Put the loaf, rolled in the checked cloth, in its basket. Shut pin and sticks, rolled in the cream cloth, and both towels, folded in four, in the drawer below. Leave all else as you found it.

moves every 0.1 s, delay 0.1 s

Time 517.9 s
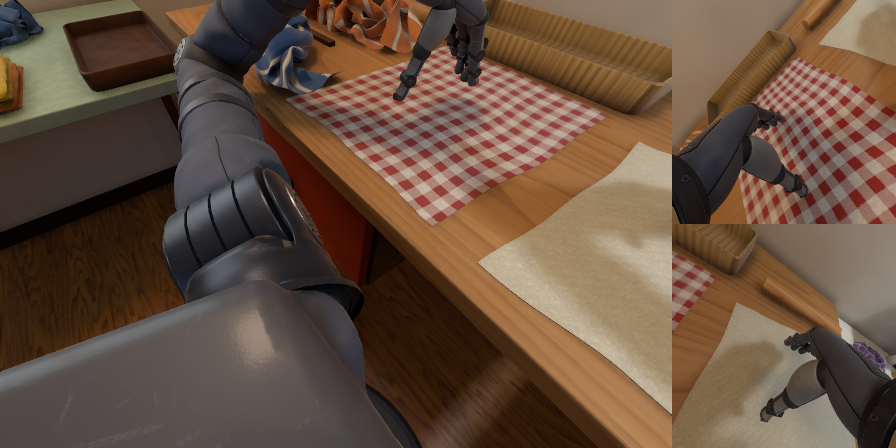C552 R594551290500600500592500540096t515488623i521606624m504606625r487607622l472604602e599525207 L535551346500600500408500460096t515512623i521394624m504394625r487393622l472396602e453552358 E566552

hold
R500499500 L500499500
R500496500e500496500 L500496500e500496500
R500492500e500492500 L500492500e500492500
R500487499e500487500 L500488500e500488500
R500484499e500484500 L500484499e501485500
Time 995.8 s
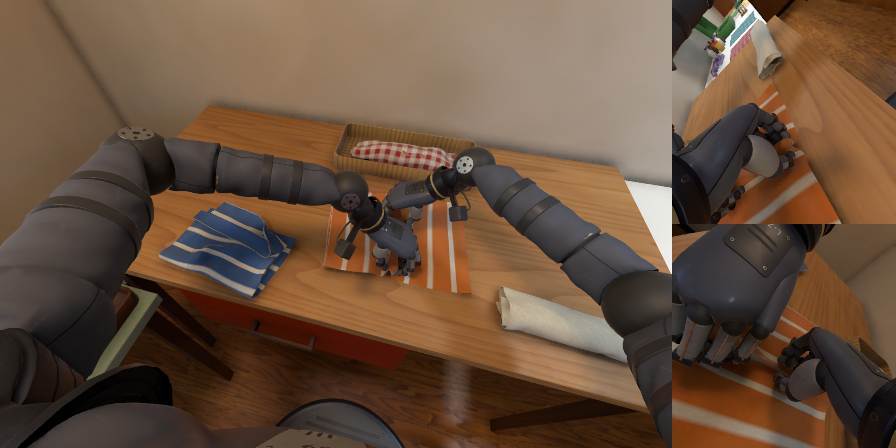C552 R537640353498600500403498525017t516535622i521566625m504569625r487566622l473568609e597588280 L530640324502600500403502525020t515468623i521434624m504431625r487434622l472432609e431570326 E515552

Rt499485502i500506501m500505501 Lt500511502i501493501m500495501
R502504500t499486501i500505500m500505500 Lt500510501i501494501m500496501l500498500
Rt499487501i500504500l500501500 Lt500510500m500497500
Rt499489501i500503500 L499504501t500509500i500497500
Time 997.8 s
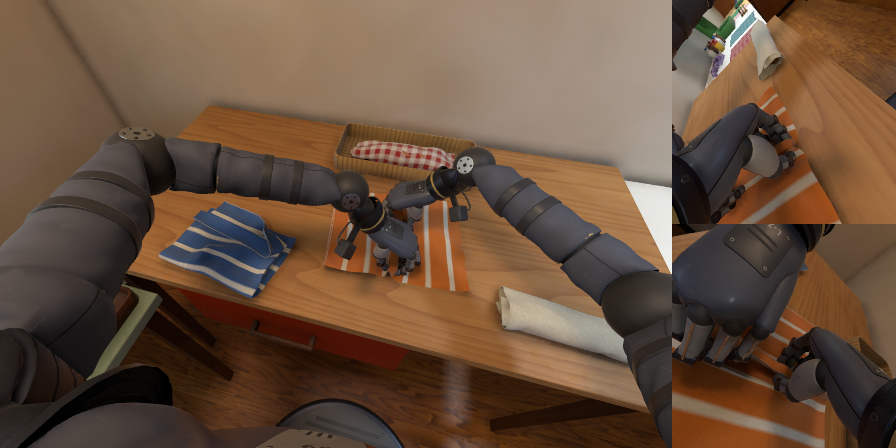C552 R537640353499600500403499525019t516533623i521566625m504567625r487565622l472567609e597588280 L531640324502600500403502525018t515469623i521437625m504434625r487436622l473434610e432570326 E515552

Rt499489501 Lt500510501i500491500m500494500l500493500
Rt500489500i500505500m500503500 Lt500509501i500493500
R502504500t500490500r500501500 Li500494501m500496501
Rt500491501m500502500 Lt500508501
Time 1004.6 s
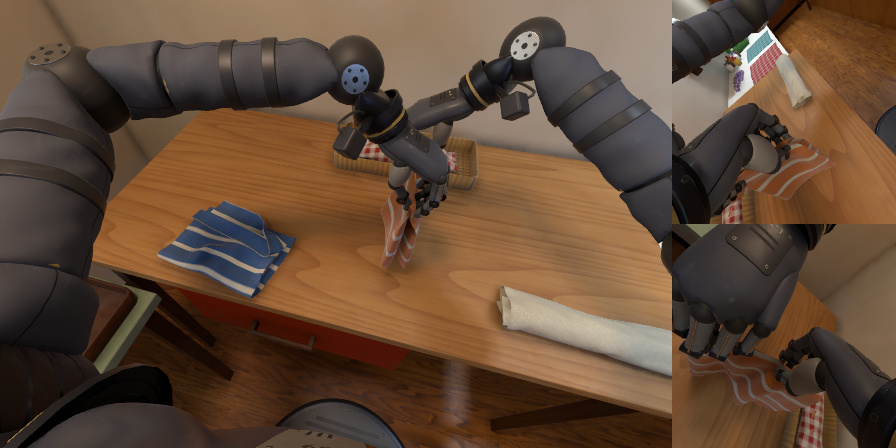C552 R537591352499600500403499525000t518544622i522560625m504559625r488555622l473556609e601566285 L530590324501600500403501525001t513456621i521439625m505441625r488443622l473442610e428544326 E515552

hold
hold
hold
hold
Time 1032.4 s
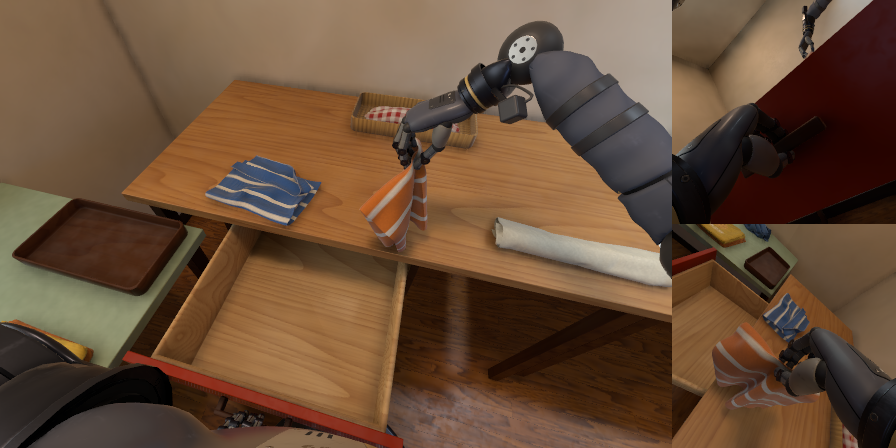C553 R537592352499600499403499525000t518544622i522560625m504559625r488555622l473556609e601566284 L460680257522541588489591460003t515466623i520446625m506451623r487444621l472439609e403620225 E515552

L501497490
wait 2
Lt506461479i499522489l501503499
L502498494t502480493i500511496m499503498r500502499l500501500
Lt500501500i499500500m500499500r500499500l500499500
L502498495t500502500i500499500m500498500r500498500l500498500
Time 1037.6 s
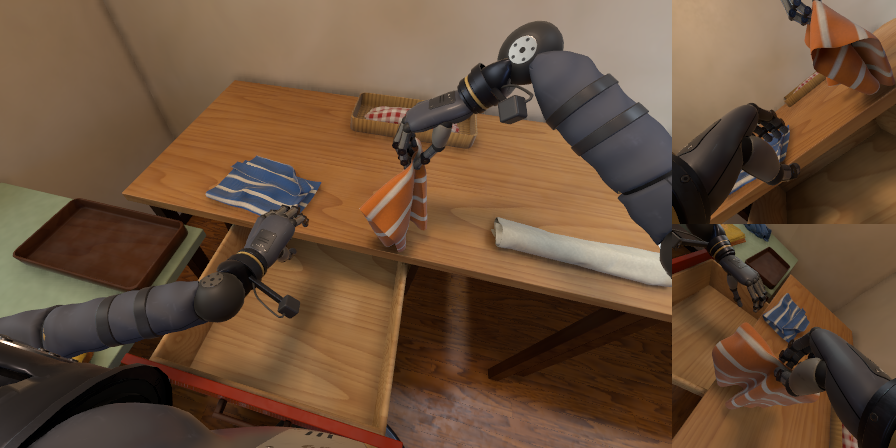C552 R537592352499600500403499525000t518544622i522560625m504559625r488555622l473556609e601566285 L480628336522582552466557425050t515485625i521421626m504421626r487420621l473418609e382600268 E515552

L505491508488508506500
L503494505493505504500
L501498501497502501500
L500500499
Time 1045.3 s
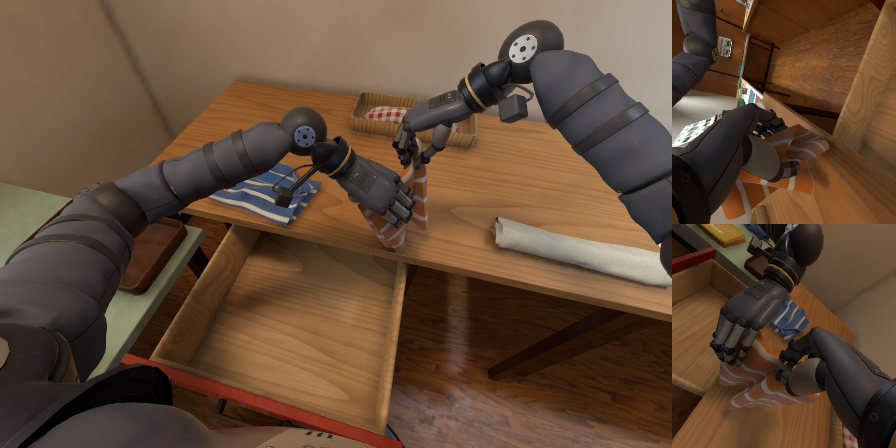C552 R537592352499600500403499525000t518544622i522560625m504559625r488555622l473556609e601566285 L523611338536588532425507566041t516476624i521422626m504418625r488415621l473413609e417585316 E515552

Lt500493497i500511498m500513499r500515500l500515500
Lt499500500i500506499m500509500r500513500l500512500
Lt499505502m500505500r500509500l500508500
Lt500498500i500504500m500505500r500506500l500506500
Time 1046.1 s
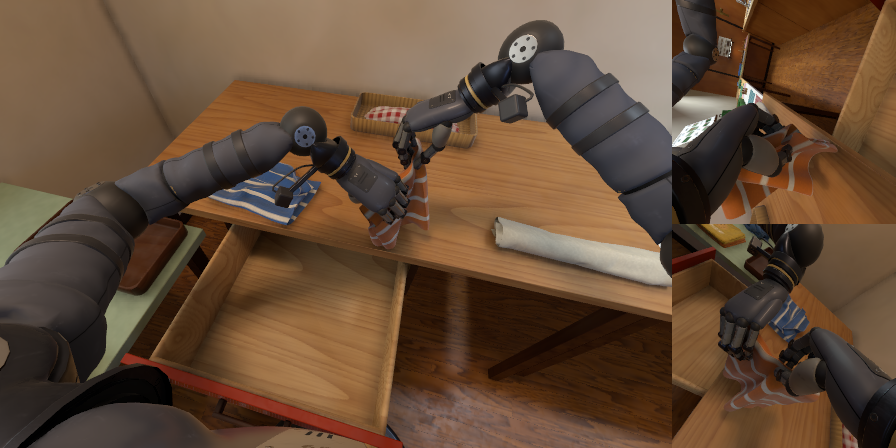C552 R537592352499600500403499525000t518544622i522560625m504559625r488555622l473556609e601566285 L523611338536588532425507566002t517457619i521441623m504439623r488437622l473435609e417585316 E515552

Lt501489496i499509497m500505499r500504500l500504500
Lt501487495i500511497m500506499r500505500l500505500
Lm500506498
Lt501486494i500512496r500503500l500503500
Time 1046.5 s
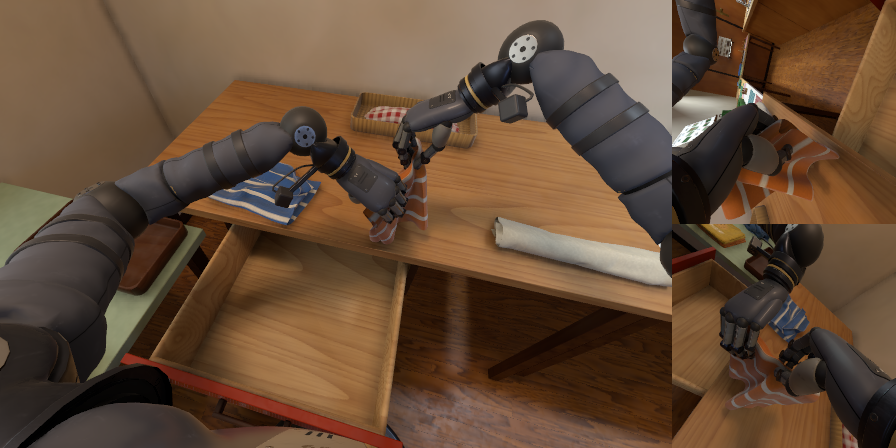C552 R537592352499600500403499525000t518544622i522560625m504559625r488555622l473556609e601566285 L523611338536588532425507566000t516457620i521441624m504442624r488443622l473441609e417585316 E515552

Lt501485494i499513496m501507498r500503500l500503500
Lt501484493
Li500514495m501507498r500502500l500502500
Lt502483493i500515495m500507498r500502500l500503500
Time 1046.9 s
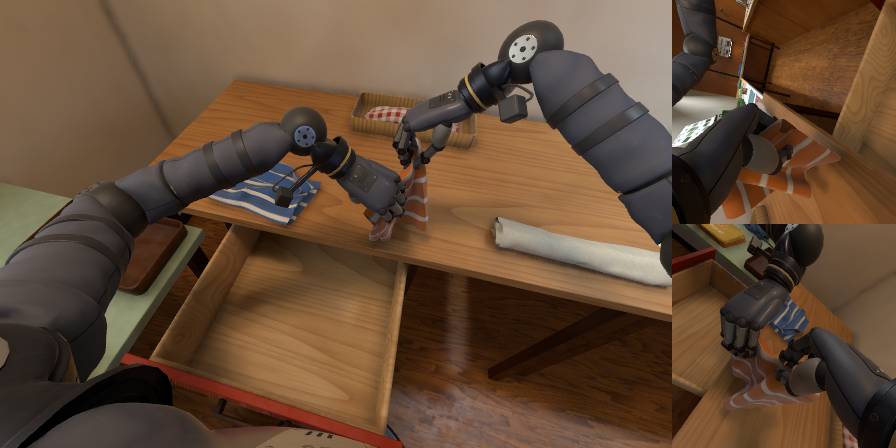C552 R537592352499600500403499525000t518544622i522560625m504559625r488555622l473556609e601566285 L523611338536588532425507566000t516458621i520442625m504444624r488446622l473444610e417585316 E515552

Lm500508497
Lt501482492r500502500
Lt501480492i499516494m500508497r500502500l500502499
Lt501480491r500502500
Lm501509497l500502500
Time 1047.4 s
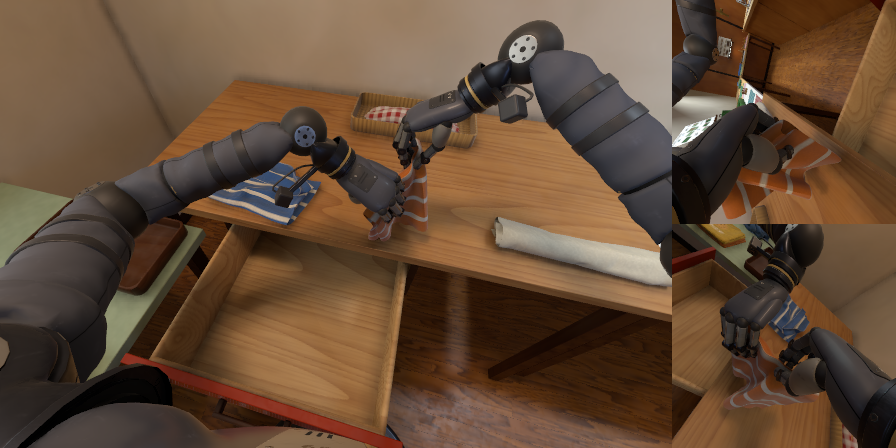C552 R537592352499600500403499525000t518544622i522560625m504558625r488555622l473556609e601566285 L523611338536588532426507566000t517458622i521442626m504445625r487448622l472446610e417585316 E515552

Lt501479490i499517493r500502499l500502500
Lm501509496
Lr500502500
Li498517493
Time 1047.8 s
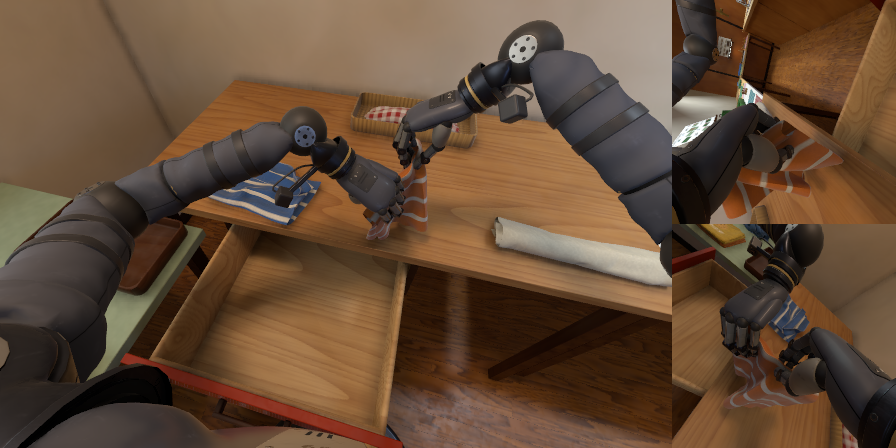C552 R537592352499600500403499525000t518544622i522560625m504558625r488555622l473556609e601566285 L523611338536588532426507566000t517458622i522442626m504445626r487449622l472448609e417585316 E515552

hold
Ll500501500
hold
hold
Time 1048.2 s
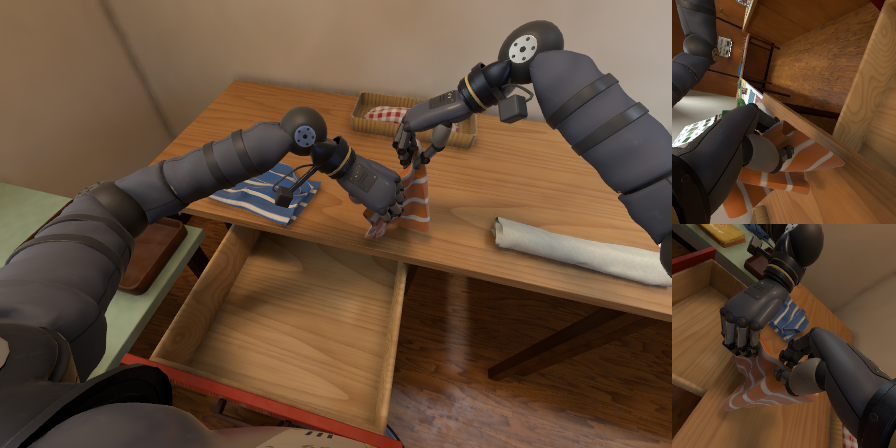C552 R537592352499600500403499525000t518544622i522560625m504558625r488555622l473556609e601566285 L523611338536588532426507566000t517458622i522442626m504445626r487450622l472448609e417585316 E515552

hold
hold
hold
hold
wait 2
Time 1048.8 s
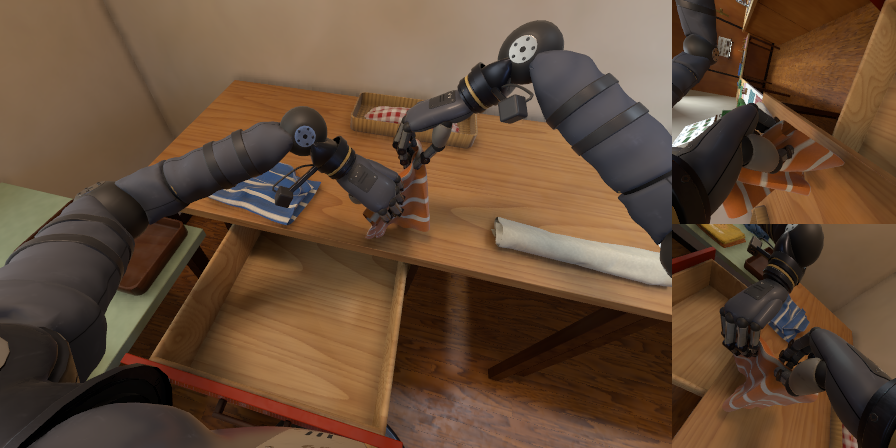C552 R537592352499600500403499525000t518544622i522560625m504558625r488555622l473556609e601566285 L523611338536588532426507566000t517458622i522442626m504445626r487450622l472448610e417585316 E515552

hold
hold
L502498499499499501500
L505495498497497501500
R500498499 L507493497495495502500
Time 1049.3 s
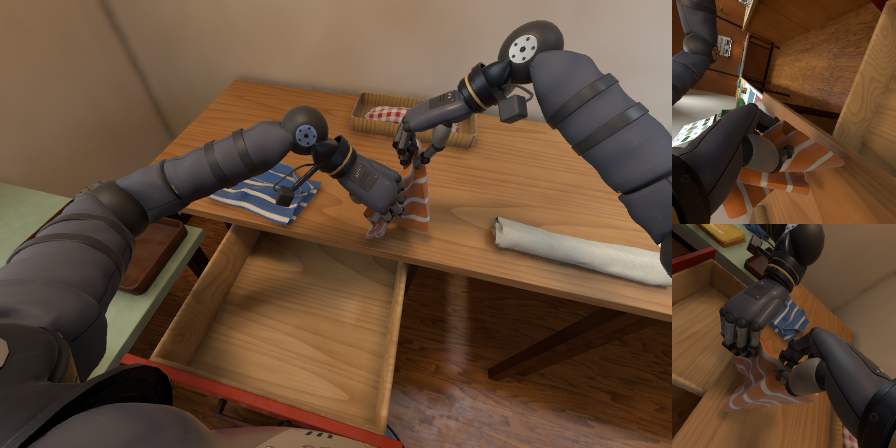C552 R537592352499600500403499525000t518544622i522560625m504558625r488555622l473556609e601566285 L523610338535588531425507566000t517458622i522442626m504445626r487450622l472448609e417585316 E515552

R499498499 L508491496493494503500
R498498498 L507490494492493504500
R498499497 L507490492492492504500
R497499497 L505491491492492504500
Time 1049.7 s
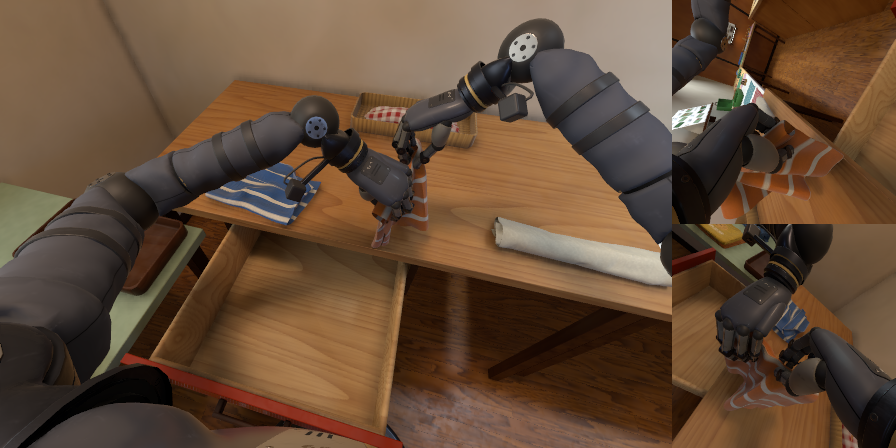C553 R537591352499600500403499525000t518544622i522560625m504559625r488555622l473556609e601566285 L526607335528593525419509557000t517458622i522442626m504445626r487450622l472449609e421583318 E515552

R497499496 L504492490491492504500
R496499495500500499500 L502492489491492504500
R496499495 L501493488492492504500
R495499495 L500494487492492504500
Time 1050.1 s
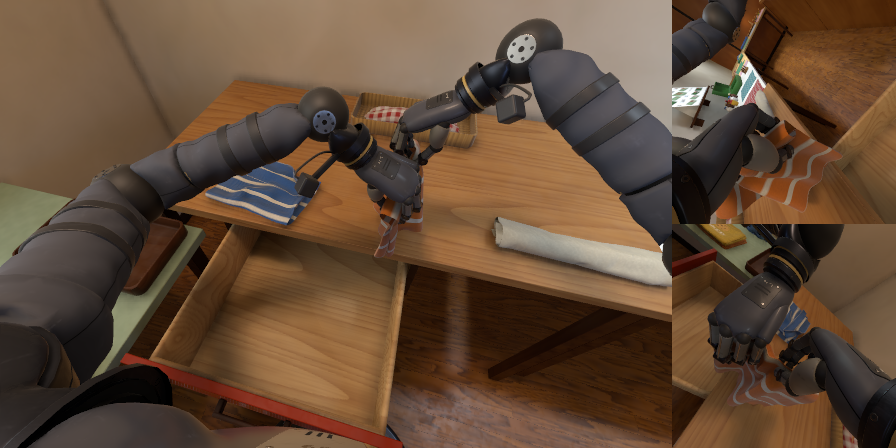C553 R536591350500600500403500525000t518544622i522560625m504559625r488555622l473556609e601566285 L527604331520597516412511546000t517458622i522442626m504445626r487450622l472449609e423581320 E515552

R495500494 L499495487491492504500
R495500494 L498496486491492504500
R495500493 L498497486492492504500
R495499493 L497498486492492504500e498494501
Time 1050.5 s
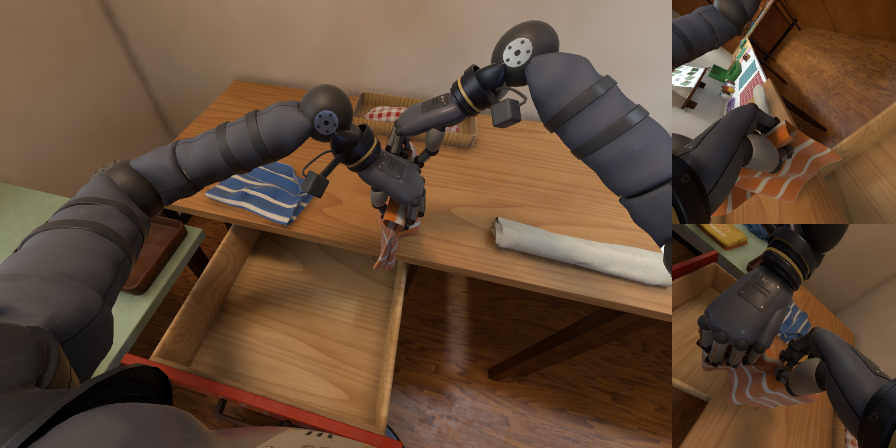C553 R533591348500600500403500525000t518544622i522560625m504559625r488555622l473556609e602566284 L526602325513599505406510534000t517458622i522442626m504445626r487450622l472449609e424580321 E515552

R494499491 L496499485492493504500
R491500488500500499500 L493500482495496501500
R488501484500500498500 L489501479498499499500
R484501479 L485501476499500498500
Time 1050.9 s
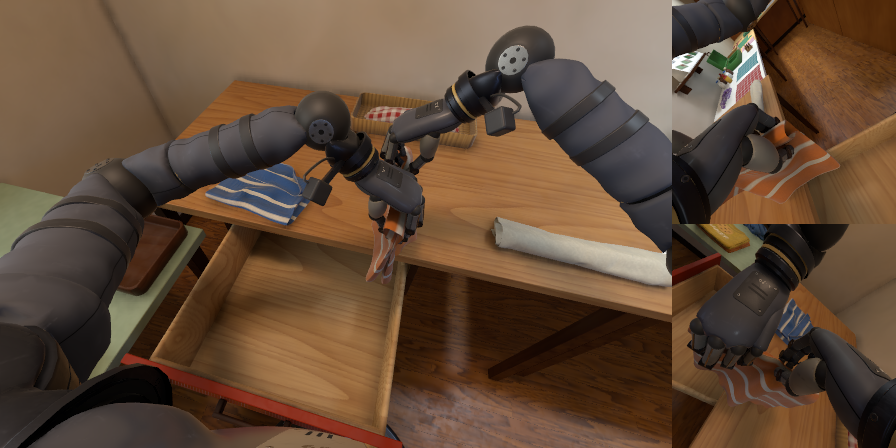C553 R530591343501600500403501525000t518544622i522560625m504559625r488555622l473556609e603567283 L524602317510600498404510525000t517458622i522442626m504445626r487450622l472449609e422579321 E515552

R481501474500500499500 L482501475499500497500
R480502471499500499500 L480502473499500497500
R481502471499500498500e502498499 L479503472499500498500
R482503472 L481504473499500498500
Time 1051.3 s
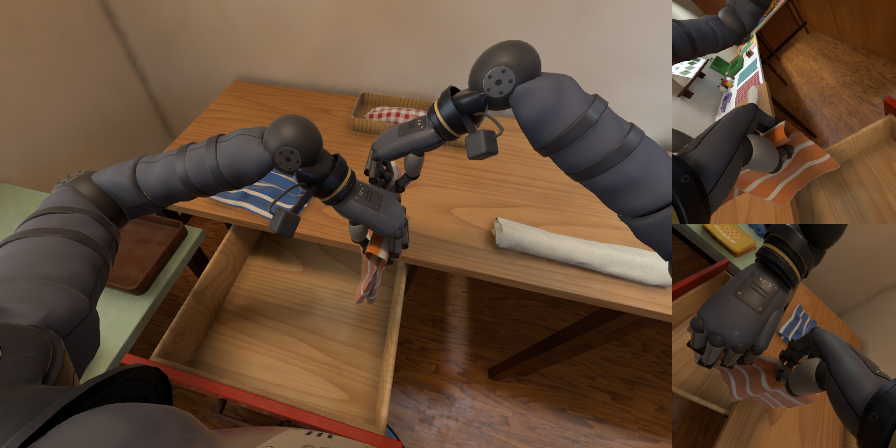C552 R523592332503600499403503525000t518544622i522560625m504559625r488555622l473556609e604568283 L516603307513599497404514525000t517458622i522442626m504445626r487450622l472449609e413581316 E515552

R484504474500500498500 L484504476499500497500
R488506477 L487506479499500497500
R491508480499500498500 L490509481499500498500
R492515482 L492516482499501498500
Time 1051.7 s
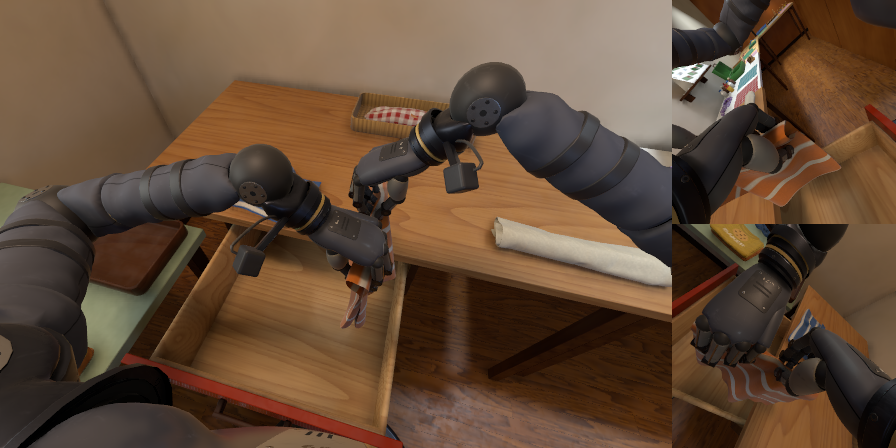C552 R517594322505600499403505525000t518544622i522560625m504559625r488555622l473556609e604568282 L510605297517598496405518524000t517458622i522442626m504445626r487450622l472449609e404582310 E515552

R492522483499500498500 L493522482499501497500
R494527484499500498500 L493528484499500497500
R495530487499500498500 L494530487499500497500
R497530492500500498500 L497530491499500497500
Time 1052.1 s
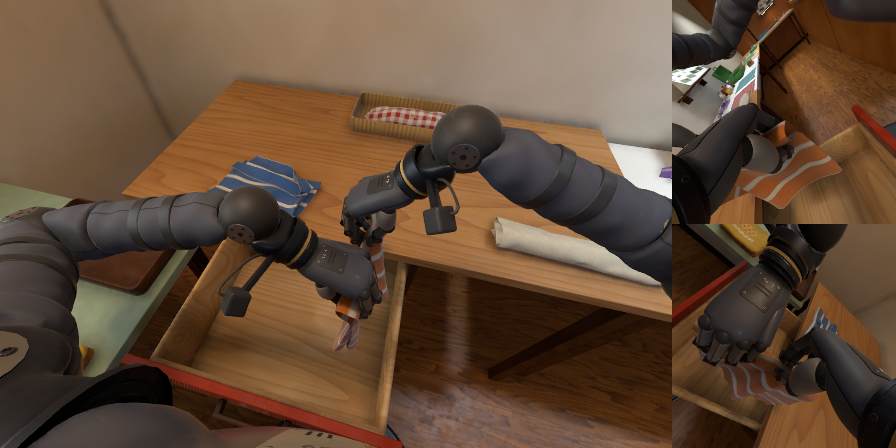C552 R514604315508600497404509525000t518544622i522560625m504559625r488555622l473556609e604572282 L507615289521598494406522525000t517458622i522442626m504445626r487450622l472449609e397586304 E515552

R499529495500500498500 L499529496
R502528498 L502528498500500498500
R504528499499500499500 L504528499499500497500
R507528498499500498500e504509493 L506528498499500497500
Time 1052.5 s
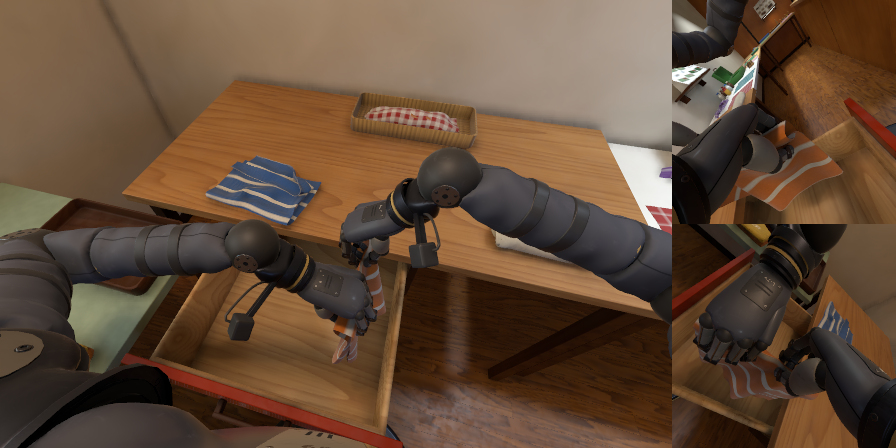C553 R514616313511599497404511525000t518544622i522560625m504559625r488555622l473556609e604578279 L507627288525597494407526525000t517458622i522442626m504445626r487450622l472449609e394591298 E515552

R508528498e505508492 L507529498499500497500
R508528498500500499500 L508528498500500497500
R509527498500500499500 L509528498500500497500
R509527499500500498500 L509527500
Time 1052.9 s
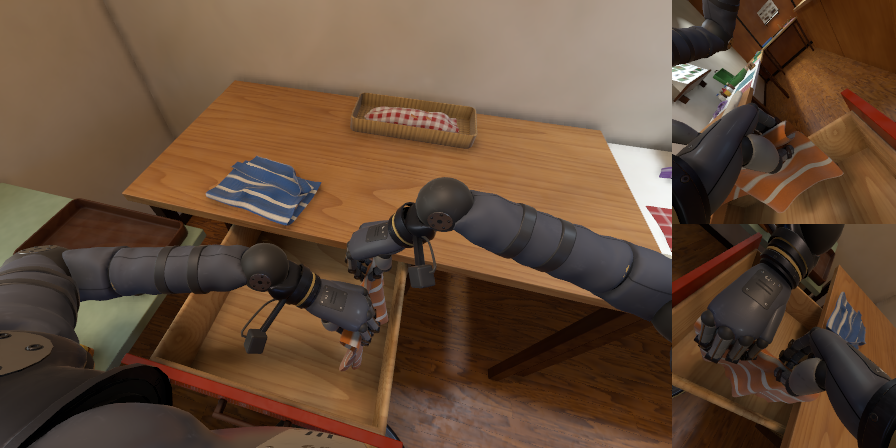C552 R517628312513599496404513525000t518544622i522560625m504559625r488555622l473556609e605583276 L510639287529595493408530525000t517458622i522442626m504445626r487450622l472449609e396596294 E515552

R509526502500500498500 L508527502499499498500
R509525504500500498500 L509525504499499498500
R509523506500500498500 L509523505500500498500e509508502
R507518505 L508518505
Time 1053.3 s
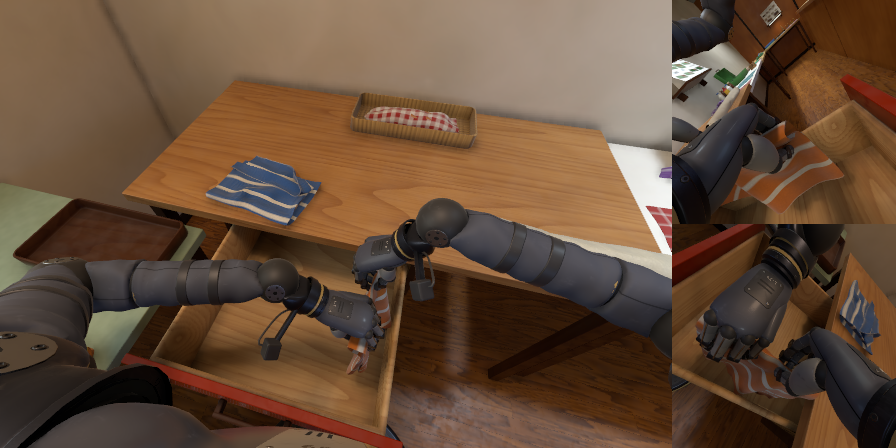C552 R521640313516599496405516525000t518544622i522560625m504559625r488555622l473556609e606587273 L514651288532594492409533524000t517458622i522442626m504445626r487450622l472449609e399602293 E515552

R505512504500500499500 L505512504500500499500
R503506502 L502506502
hold
hold
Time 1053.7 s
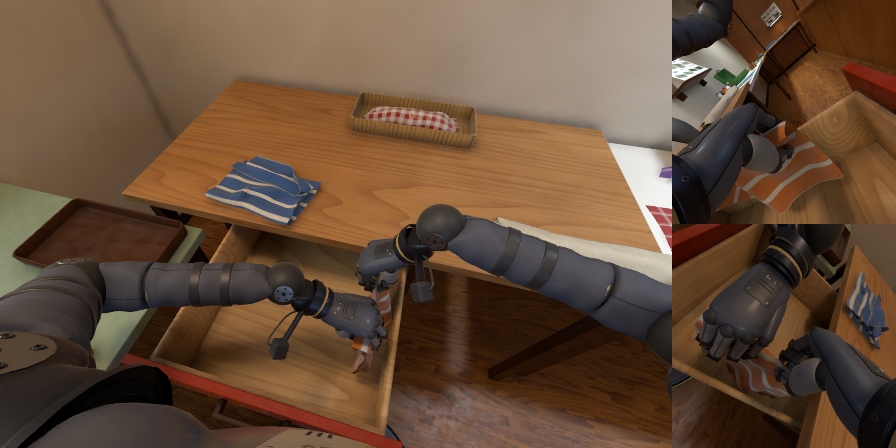C553 R523644314517598496405517525000t518544622i522560625m504559625r488555622l473556609e606589272 L516655289533594491409534524000t517458622i522442626m504445626r487450622l472449609e402604294 E515552

hold
hold
hold
hold
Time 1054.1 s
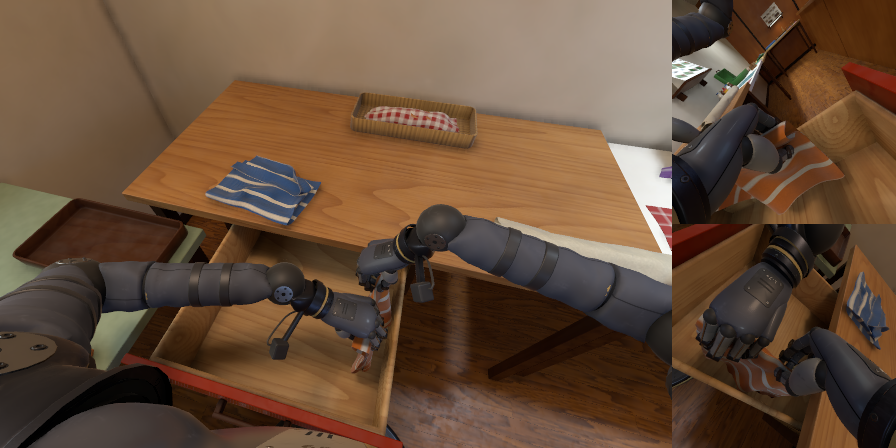C552 R523644314517598496405517525000t518544622i522560625m504559625r488555622l473556609e606589272 L516655289533594492409534524000t517458622i522442626m504445626r487450622l472449609e402604294 E515552

hold
hold
hold
hold
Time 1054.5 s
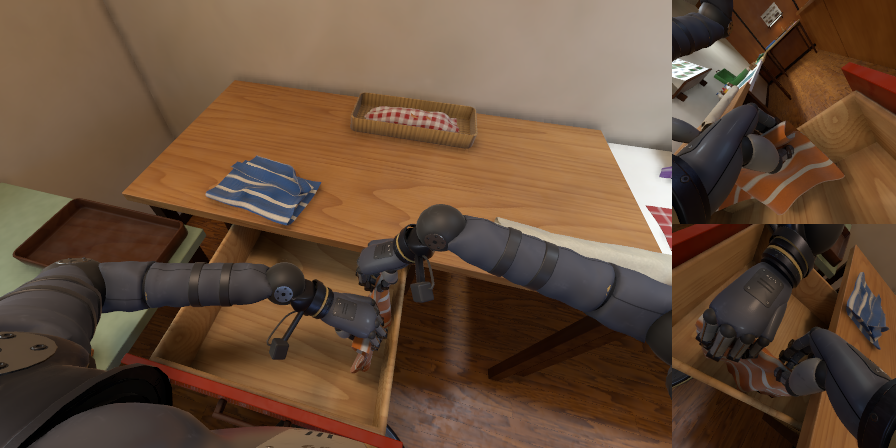C552 R523644314517598496405517525000t518544622i522560625m504559625r488555622l473556609e606589272 L516655289533594492409534524000t517458622i522442626m504445626r487450622l472449609e402604294 E515552

hold
R501501503 L501502503
R502504506502500499500 L502504506
R502507509503500499500 L503507510
R502510510504499499500 L503510511
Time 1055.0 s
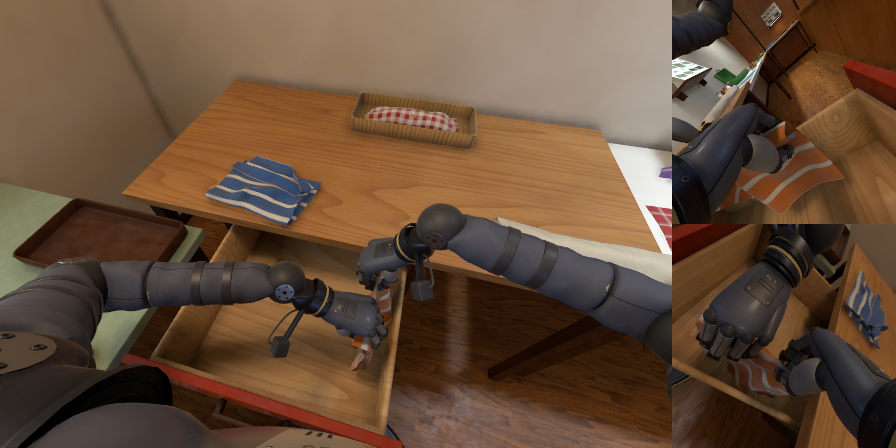C552 R523645316517598497405518525000t518544622i522560625m504559625r488555622l473556609e606589272 L517656290533594492409534524000t517458622i522442626m504445626r487450622l472449609e402604294 E515552

R502512509505499499500 L503512510
R501514507505500499500 L502514507500499499500
R498514503504500499500r500499500 L500515503
R495515500504500498500 L497516500500500499500
